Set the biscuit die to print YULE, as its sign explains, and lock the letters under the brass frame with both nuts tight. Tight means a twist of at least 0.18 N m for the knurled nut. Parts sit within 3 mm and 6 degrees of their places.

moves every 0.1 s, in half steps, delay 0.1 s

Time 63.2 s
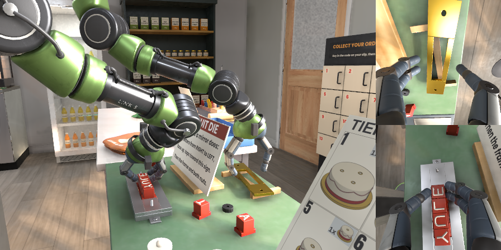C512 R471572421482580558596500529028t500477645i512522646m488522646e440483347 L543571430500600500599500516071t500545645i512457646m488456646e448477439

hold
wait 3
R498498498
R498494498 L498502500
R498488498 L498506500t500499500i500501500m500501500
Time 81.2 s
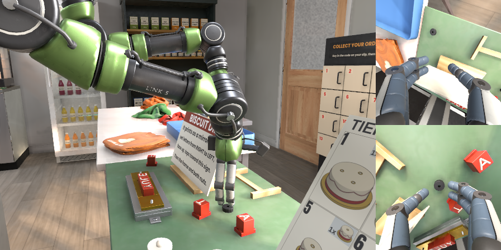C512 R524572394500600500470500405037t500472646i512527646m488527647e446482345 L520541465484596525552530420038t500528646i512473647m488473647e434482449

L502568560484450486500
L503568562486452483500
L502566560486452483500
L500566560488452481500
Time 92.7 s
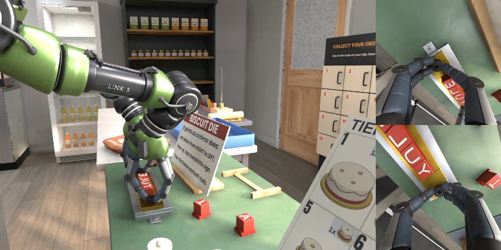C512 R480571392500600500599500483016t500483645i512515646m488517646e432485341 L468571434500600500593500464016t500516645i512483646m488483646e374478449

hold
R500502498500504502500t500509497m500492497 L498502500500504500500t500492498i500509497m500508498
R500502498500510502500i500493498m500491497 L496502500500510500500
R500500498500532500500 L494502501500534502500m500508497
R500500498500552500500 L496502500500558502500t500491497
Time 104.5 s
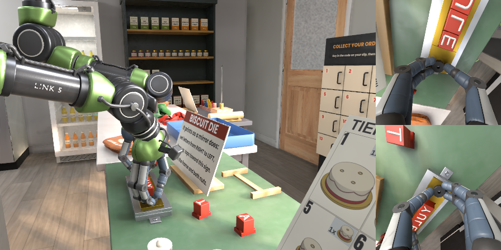C512 R481571391499600500440499420015t500483645i512515647m488516647e412484323 L468571434500600500411500454016t500519645i512486646m488485646e402485445

hold
hold
hold
hold
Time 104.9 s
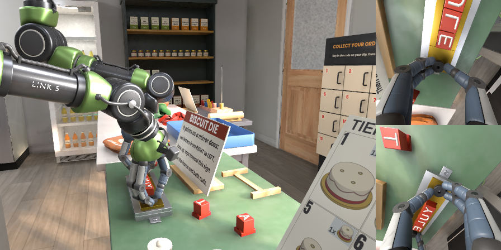C512 R481571391500600501436500423015t500483645i512515647m488516647e412484322 L468571434500600500409500459016t500519645i512486646m488485646e403485445

Rt500509497i500492498m500491497 Lt500494497i500507497m500508497
Rt500504499i500497499m500496499 Lt500497499i500503499m500503499
Rt500499500i500501500m500501500 Lt500501500i500499500m500499500
Rt500498500i500502500m500502500 Lt500502500i500498500m500498500
R498500500t500497500i500503500m500503500 Lt500503500i500497500m500497500
Rt500496500i500503500m500504500 Lt500503500
Ri500504499 Lt500501500
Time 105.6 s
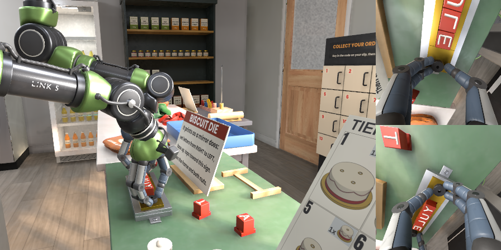C512 R481571392500600501436500423020t500481646i512518647m488518647e412483322 L467571434500600500409500459021t500521645i512483647m488482647e403485445

Rm500502499 Lt500499500
Ri500502499
hold
R498500500500498500500 L500498500500498500500i500497500m500497500
R498500498500478500500 L500498500500478500500t500501501
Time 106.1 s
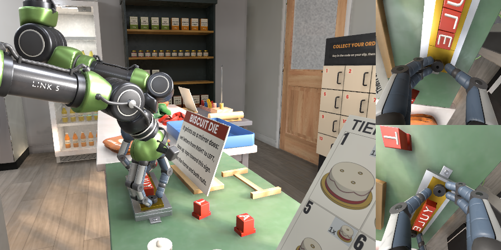C512 R481571392500600500436500423026t500478646i512522646m488521647e412484323 L467571434500600500409500459022t500521645i512482647m488481647e403485445

R498500498498450500500 L500498500500450500500i500497500
R498498498500426500500 L498500500500426500500
R498498502500402500500 L498500500500402500500t500501500
R498498502502382500500 L500500500500382500500
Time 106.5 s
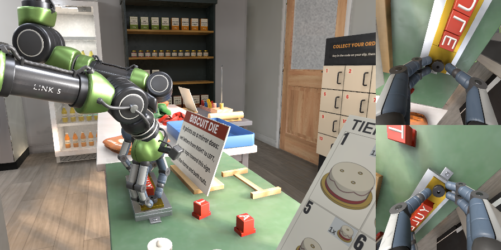C512 R481571391499600499452499412027t500478646i512522646m488521646e412484324 L467571434500600500418500442026t500522646i512479647m488479647e401485445

R498498504502366500500 L498500498500366500500
R498498504504356500500 L500498498500358500500
R498498504504352500500 L498498498500354500500
R498498502504352502500 L498498500500354500500
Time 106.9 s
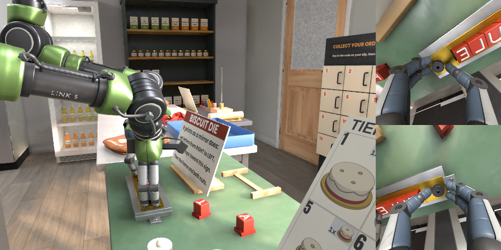C512 R481571391500600498515498401026t500478646i512522646m488521646e416485329 L468571434500600500471500404027t500523645i512479647m488478647e393484443

R498498500502352502500 L498498500500354498500
R498498500500354502500 L498498500500354498500
R498496500500366502500 L498498500500366498500
R498496500498382502500 L498498500500382498500
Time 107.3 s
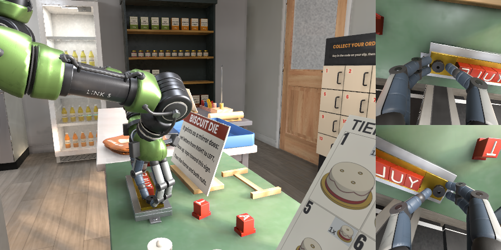C512 R481571392501600500580499440026t500478646i512522646m488521646e427485336 L468571434499600501546501411027t500523645i512479647m488478647e382480442

R498498498498396502500 L500498500500398498500
R498498498498416502500 L502498498500416496500
R498498498500442502500 L502498496500442496500
R498498500500468500500t500506500i500496501m500495500 L502498496t500495500i500505500m500506500
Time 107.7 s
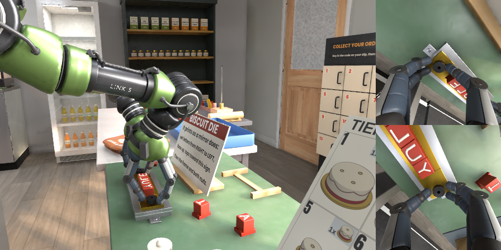C512 R480571391500600500600500496026t500478646i512522646m488521646e434485342 L468571434498600500588502452027t500523645i512479647m488478647e375478446

R498500498500488500500 L500498496500488498500
R498500498500512500500t500506500i500496500 L498498498500512500500i500505500
R500500498500542500500t500500499i500494500m500495500 L498500498500540500500t500501500i500505500m500506500
R500500500500566500500i500494500m500500499 L498500498500566500500t500501500i500505500m500501500
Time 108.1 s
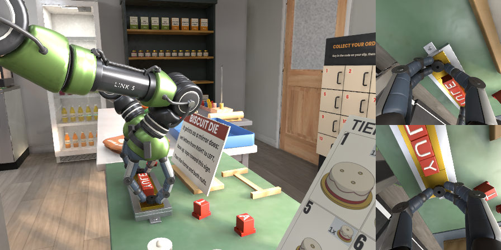C512 R480571392500600500600500508020t500481646i512519647m488518647e435484343 L468571434500600500593500463020t500519646i512483647m488483647e374478448

R500500500500586500500 L498500498500586500500i500505500
R500500500500608500500t500504499i500499499m500498499 L500498496498608498500i500506500
R498500500500626500500t500509498i500498498m500494499 L502498496498626498500t500496499i500502499m500504499
R498498500500638500500t500513496i500495497m500491498 L502498496498640498500t500492497i500505497m500508497
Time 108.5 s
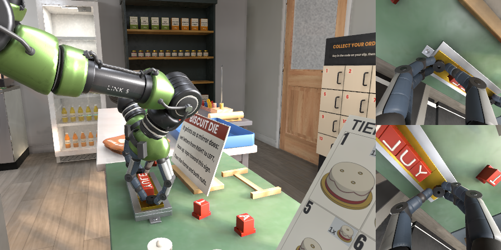C512 R481571392500600500595500469018t500480645i512514647m488518646e431485340 L467571434499600501572502430019t500521646i512486647m488484647e377479444

R498498500502644500500i500494498 L502498496498646498500t500488496i500508496m500510497
R500498498502646500500m500491497 L500498496498648500500t500491497i500508497m500507498
R500498498502648500500i500493497 L500496498498648500500t500493498
R498498498502648500500 L498496498498648502500t500492497m500508497
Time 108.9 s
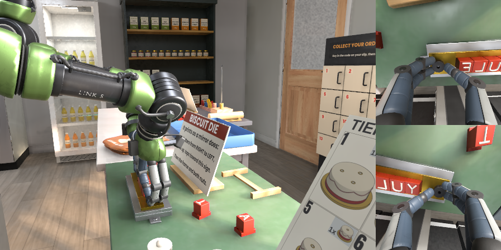C512 R481571392500600499549499413015t500483645i512515646m488517646e422485333 L468572434501600501505501400016t500519645i512486647m488486647e387482442

R498498498502644498500 L498498498498642502500t500491497i500510496m500509496
R498498498502630498500 L498498498498628502500
R496498498502614498500 L498496498500614502500m500509497
R496498500504596496500 L498496498500598502500
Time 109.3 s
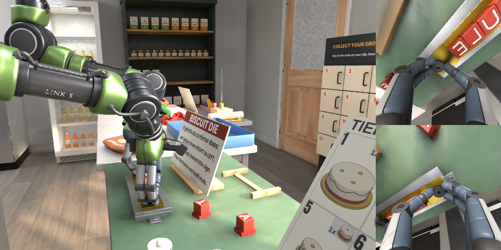C512 R481571392499600498475498403015t500483645i512514646m488516646e413484326 L468572434501600500436501424016t500519645i512486647m488486646e398484444

R496496502504566496500 L498496498500568502500
hold
hold
hold
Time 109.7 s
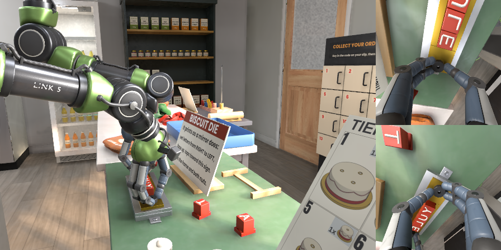C512 R481571391499600500438500422015t500483645i512515646m488516646e412484323 L468571434500600499410500457016t500519645i512486647m488485647e403485445

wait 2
Rt500507498i500495499m500494498 Lt500494498i500507498m500507498
Rt500502500i500499500m500498500 Lt500498499i500502499m500502499
Rt500499500i500501500m500501500 Lt500501500i500499500m500499500
Rt500498500i500502500m500502500 Lt500502500i500498500m500498500
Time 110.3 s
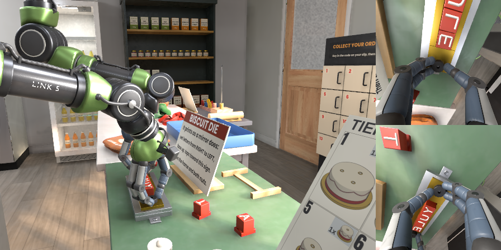C512 R481571391500600500436500423016t500483645i512516646m488517647e412484322 L468571434499600499409499459017t500519645i512485647m488485647e403485445

Rt500497499i500503499m500503499 Lt500504500i500497500m500497500
Rt500497500m500503500 L498500500t500504500m500497499
R500500500t500498500 Lt500501500i500498499
Lt500499500
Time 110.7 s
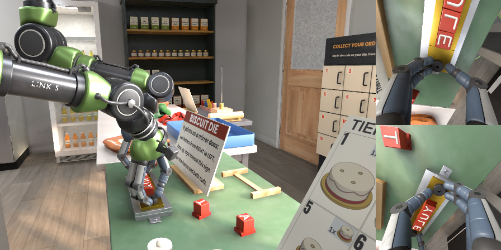C512 R481571392500600500436500423022t500480645i512519646m488519646e412484322 L467571434500600499409499459023t500522645i512482647m488482647e403485445

R500500498500494500500 L498500500502494500500t500499500i500497500m500497500
R498500498500470500500 L498500500502470500500i500497500
R498500498498444500500 L500498500500442500500
R498500498498418500500t500499500i500501501 L500498500500418500500
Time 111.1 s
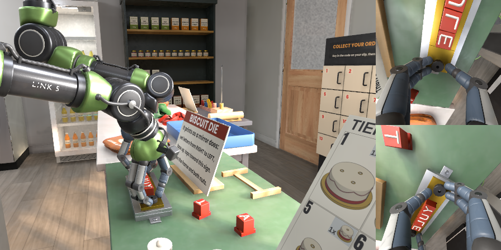C512 R481571392500600500439500421024t500479645i512519646m488520647e412484323 L467571434500600500410500455025t500522645i512480647m488479647e403485445

R498498500500396500500i500502501m500501500 L500498500500396498500
R498498502502376500500t500499500 L500500498500378498500
R498496504504362500500 L498500498500364500500
R498498504504354500500 L500498498500356500500
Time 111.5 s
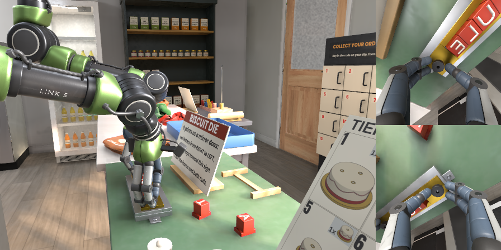C512 R481572391500600498483498401026t500478645i512521646m488521647e413484326 L468571434500600500442500418026t500522645i512479647m488478647e397484444

R500496504504352502500 L500498500500354500500
R500498502502352502500 L498498500500354500500
R500498500502352502500 L498498500500354498500
R498498500500356502500 L498498500500356498500
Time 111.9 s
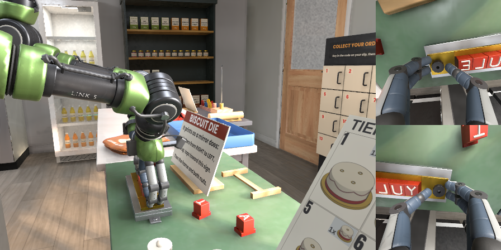C512 R481571392501600500556499417026t500478645i512521647m488521647e422485333 L468571434499600501515501401026t500522645i512479647m488478647e387482442

R498498500500370502500 L498498500500370498500
R498496500498386502500 L498498500500386496500
R498498498498400502500 L500498500500402496500
R498498498498424502500 L500498498500424496500t500501500
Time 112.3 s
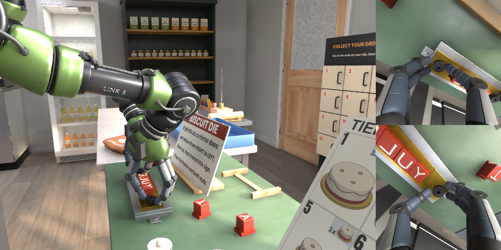C512 R481571392501600501597500475026t500478645i512521647m488521647e432485340 L468571434498600501576502435027t500522645i512479647m488478647e377479444

R498498498498450500500t500501500i500498500m500498500 L504498496500450496500i500502500m500502500
R498498500500476500500t500505500i500495500m500495500 L502498496i500505500m500505500
R498500498500494500500 L500498496500494498500
R498500498500522500500t500505500i500495500m500495500 L498498498500520500500i500505500m500505500
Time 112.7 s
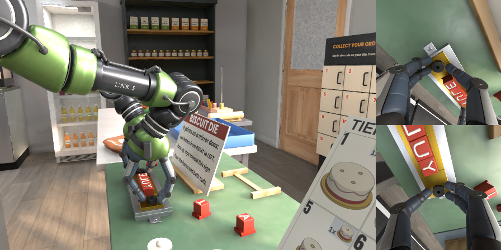C512 R481571392500600500600500508023t500479645i512520647m488520647e435484343 L468571434500600500593500464026t500523645i512480647m488480647e374478448

R500500498500550500500t500499500i500495500m500498500 L498498498500548500500t500501500i500505500m500505500
R500500500500572500500i500495500m500500499 L498498498500572500500i500505500m500505500
R500500500500592500500t500503499i500499499m500498499 L500498498500594500500i500505500m500502500
R498500500500614500500t500508497i500497498m500494498 L502498496498614498500i500505500m500499500
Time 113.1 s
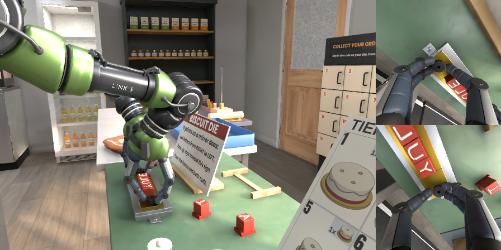C512 R481571392500600500599500490019t500480646i512515647m488518647e434485342 L467571434499600501585501448021t500523645i512485647m488485647e375478446

R498498498500630500500t500512496i500494497m500491497 L504498496498632498500t500498500i500502499m500502499
R498498498502642500500t500512496i500493497m500491497 L502498496496642498500t500494498i500505497m500505498
R498498498502646500500 L502498496496646498500t500490497i500508496m500508497
R498498498502648500500t500510497m500491497 L502498496496648500500t500491497i500509496m500508497
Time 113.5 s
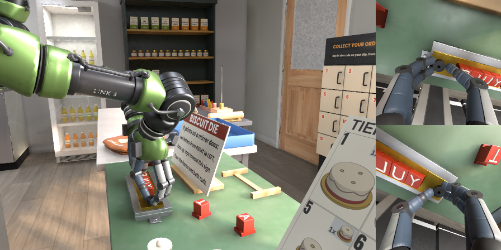C512 R481571392500600499581499441016t500482645i512514646m488517646e426485336 L467571434500600502546502411020t500523645i512486647m488486647e382481442

R498498498502648500500 L500496498498648500500i500510496m500509497
R498498498502648500500 L500496498498648502500
R498498498502640498500 L500496498500640502500
R496498498504626498500 L500496498500624502500
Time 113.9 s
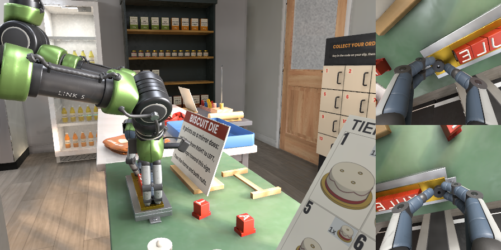C512 R481571392500600498506498400015t500483645i512514646m488516646e416485329 L467572434501600500462501408016t500519644i512486647m488487646e394484443

R496498500504610498500 L498496496500610502500
R496496502504588498500 L498496496500588502500
R496496502504558498500 L498496496500560502500
hold
